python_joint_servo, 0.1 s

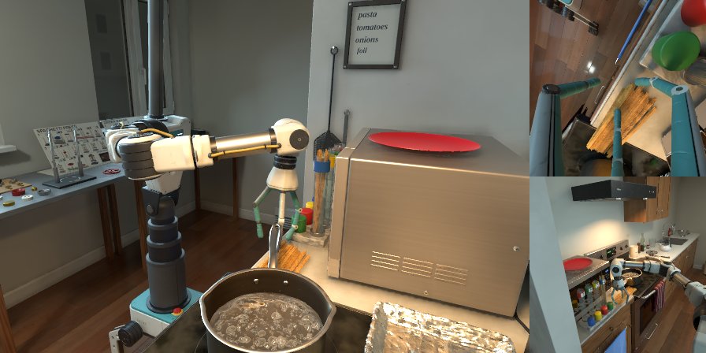R joints 102 40 -88 76 -89 103 -143, 615 -220 952, -6 -10 -99, 100 -3 -6, 74, tips 0 -44 200, 37 22 200, -38 22 200. Torso joints 278. Base. Camera 949 -994 1384, -41 86 -29, 90 44 2
arm.servo_j([1.785, 0.696, -1.541, 1.325, -1.561, 1.798, -2.490])
arm.gripper.move(0.074)
arm.move_thumb(0.000, -0.044, 0.200)
arm.move_index(0.037, 0.022, 0.200)
arm.move_middle(-0.038, 0.022, 0.200)
torso.move(0.278)
base.move(0.000, 0.000, 0.000)

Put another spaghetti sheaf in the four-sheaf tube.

arm.servo_j([1.783, 0.710, -1.542, 1.322, -1.564, 1.796, -2.508])
arm.gripper.move(0.075)
